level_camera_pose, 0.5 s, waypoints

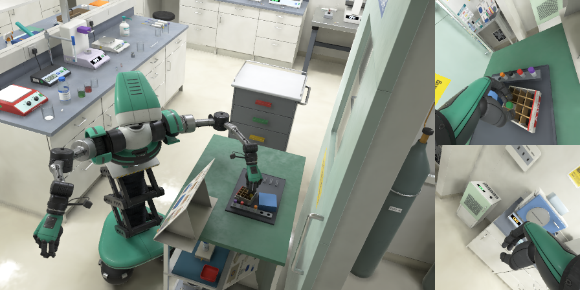R -478 1104 828, -10 99 -11, -11 -12 -99, 10, tips 15 33 124, 21 57 126, 4 59 126, -10 43 56, -22 41 51. L 287 1321 1453, 0 100 0, -28 0 96, 22, tips 15 -28 124, 24 -65 125, 6 -65 124, -10 -42 59, -22 -41 54. Base. Camera 1386, 5 58 81, 100 -9 0
R380776457490599489489488401010t500500500i500500500m500500500r500500500l500500500 L572830613500600500472500596022t500500500i500500500m500500500r500500500l500500500 B500500500

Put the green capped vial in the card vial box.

R381776457490599489489488401009t501500500m501500500 L572827613500600501472499596024t500501500i500499500m500497501r500502506l501501504 B500500499
